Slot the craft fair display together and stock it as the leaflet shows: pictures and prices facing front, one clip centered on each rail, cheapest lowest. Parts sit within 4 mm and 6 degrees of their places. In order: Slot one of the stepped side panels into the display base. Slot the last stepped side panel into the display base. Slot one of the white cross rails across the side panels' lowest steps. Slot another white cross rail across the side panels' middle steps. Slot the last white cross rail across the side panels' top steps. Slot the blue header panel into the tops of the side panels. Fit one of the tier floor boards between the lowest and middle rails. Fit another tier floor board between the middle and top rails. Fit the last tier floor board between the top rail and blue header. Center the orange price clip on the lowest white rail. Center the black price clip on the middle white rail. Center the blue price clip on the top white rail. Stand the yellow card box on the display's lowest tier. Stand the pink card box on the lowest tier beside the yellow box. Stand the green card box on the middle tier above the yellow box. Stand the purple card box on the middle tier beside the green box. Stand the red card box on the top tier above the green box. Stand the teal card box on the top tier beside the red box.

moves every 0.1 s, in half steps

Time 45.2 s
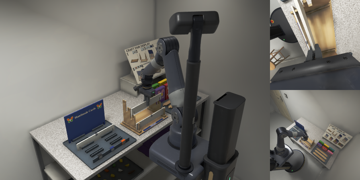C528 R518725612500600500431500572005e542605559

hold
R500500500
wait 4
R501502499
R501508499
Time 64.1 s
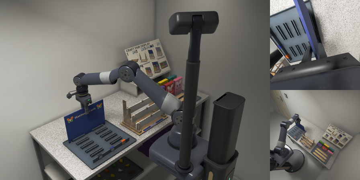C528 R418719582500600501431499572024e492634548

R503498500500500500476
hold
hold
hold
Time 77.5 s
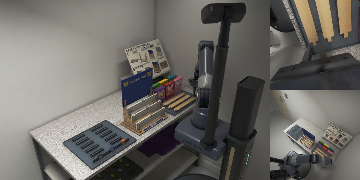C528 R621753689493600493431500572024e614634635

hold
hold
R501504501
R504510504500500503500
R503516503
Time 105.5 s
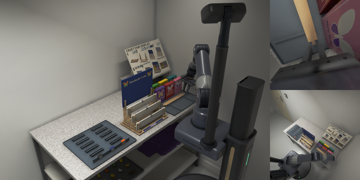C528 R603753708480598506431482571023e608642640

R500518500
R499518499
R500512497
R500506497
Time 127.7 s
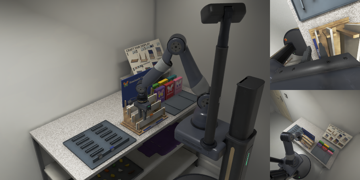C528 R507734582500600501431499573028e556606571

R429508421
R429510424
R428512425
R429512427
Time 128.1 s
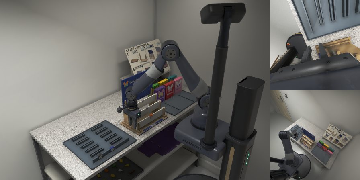C528 R490736565500600501431499573028e546612563

R426512427
R426512429499498501500
R425514428
R426514427
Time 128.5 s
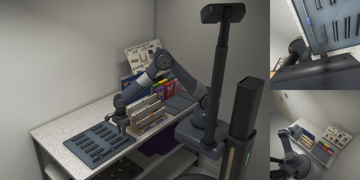C528 R474739549500600501431500572028e536621554

R428514428
R426516427
R426516429
R426516429
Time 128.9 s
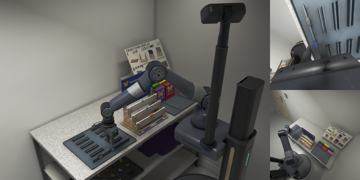C528 R457743533500600501431500572028e527634546

R434516436
R447514448
R462514462
R476518476
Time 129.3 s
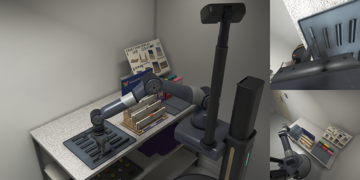C528 R446747523500600501431500572028e520648540

R488516486
R494508495
R499502499
hold
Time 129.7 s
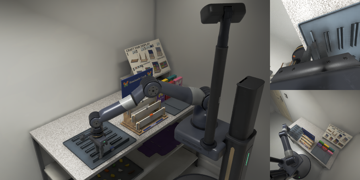C528 R445749521500600500431499572028e519652539

hold
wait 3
R500512500
R500526500
R501530499
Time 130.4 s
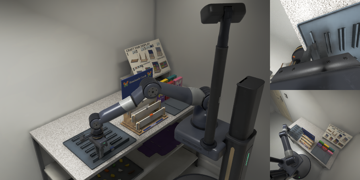C528 R445751521500600500431499572028e518654538

R503524500
R503516500
R501504501
hold
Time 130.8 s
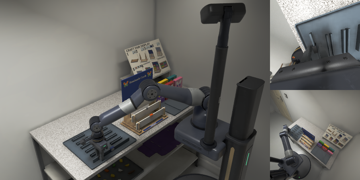C528 R445756521500600500431499572028e518657538

R501496501499500501472
hold
R503498500500500500500
hold
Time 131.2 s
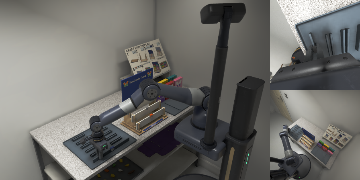C528 R445756521499600500431500572013e518656538

hold
hold
R501496501
R501480501
R501460501
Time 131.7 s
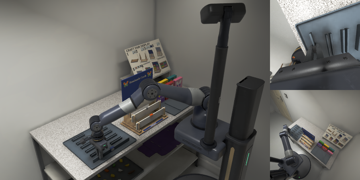C528 R445755521500600500431500572012e518655538

R506454505501500501500
R512458511503500503500
R522464523503500503500
R533470538503500503500
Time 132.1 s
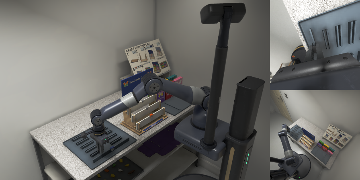C528 R446746523498600501431498572012e521647540

R546472553504500504500
R555470564
R564468572504500501500
R568470576506500503500
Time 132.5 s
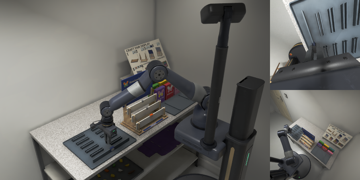C528 R458739537495600504431494572012e529631546

R571470579504500504500
R570470578503502503500
R567472578504500501500
R568474576506500503500
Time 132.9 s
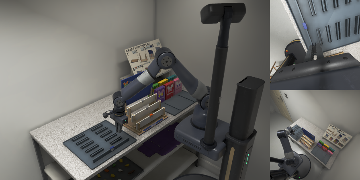C528 R473733554493599507431490572012e540617554

R568474576
R570472581503500503500
R568474579506500503500
R570476578506500503500
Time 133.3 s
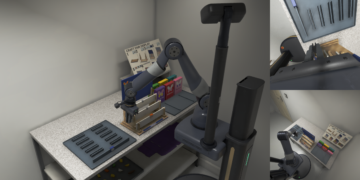C528 R488728572490599510431486571012e552608562

R568480579503500503500
R566484582503502503500
R564488584506502503500
R566492585506500503500
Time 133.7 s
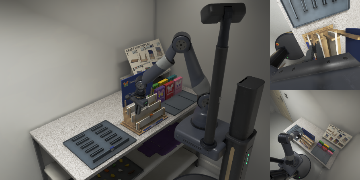C528 R502724589488598513432482571012e563602569

R561496581504500504500
R557498577504500504500
R546500562
R535504548504500501500
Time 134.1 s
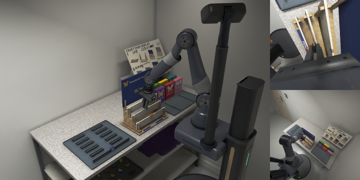C528 R514724606485598515433479571012e570600574

R523512534506500503500
R515516522
R509510511503500503500
R503504506
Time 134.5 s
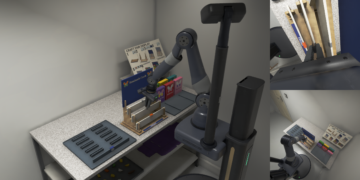C528 R518727611484597518433476570012e570600577

hold
hold
hold
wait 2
R503506500
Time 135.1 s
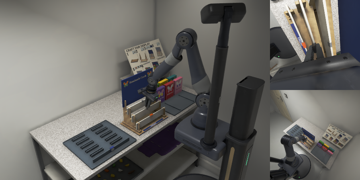C528 R518727611483597518433475570012e570600577

R503510500
R501510501
hold
R499502501
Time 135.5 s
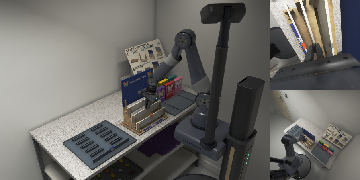C528 R518729611483597518433475570012e568601578

R497500503
R500502503496502496500
R501504501490502491500
R501504501482500484500
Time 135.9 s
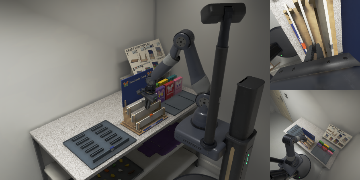C528 R518729612488598513433483572012e567602579

R501506501478500480500
R500514500481500482500
R500520500485500489500
R501516499
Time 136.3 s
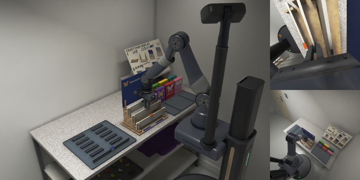C528 R517733612500600500432500573012e561606584

R503508500
R503504500
hold
hold
R501500499501500499512
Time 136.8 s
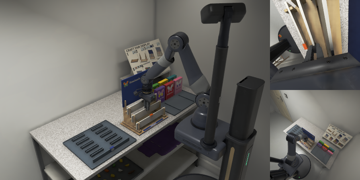C528 R517734612499600500432500573012e560607585

hold
hold
R501498501
R501488501499500501500
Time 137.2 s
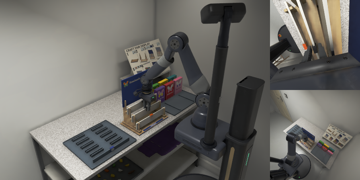C528 R517734612500600501431500573024e560607585

R501468501
R501458499499502501500
R500460494500506500500
R495470487500510500500
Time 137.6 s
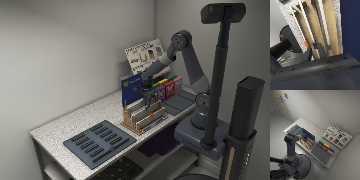C528 R517726611500600500433500574024e565604582

R491482481500514500500
R486490474500516500500
R482494467500518500500
R475496453500524500500
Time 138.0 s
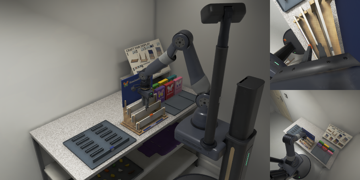C528 R514724606500600500442500582024e565603579

R469500439500532500500
R463502431500536500500
R460504428499536501500
R459506427499538501500
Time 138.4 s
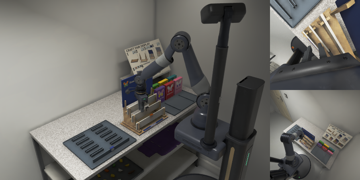C528 R506724591499600501465499594024e561604573

R459508427500538500500
R457512428500536500514
R457518431499536501500
R456522435497538500500
